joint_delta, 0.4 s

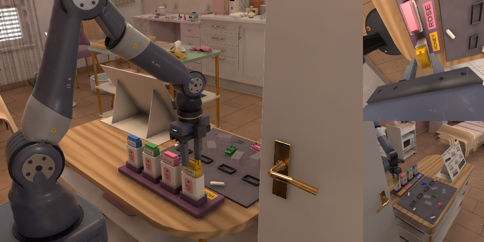R joints 20 29 99 0 52 -105, 433 -137 155, 0 0 -100, 100 -10 0, 38. Torso joints 543. Base. Camera -258 -742 647, 68 63 -38, 66 -75 -5

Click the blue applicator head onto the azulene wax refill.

R434491442501566650503 B500500500
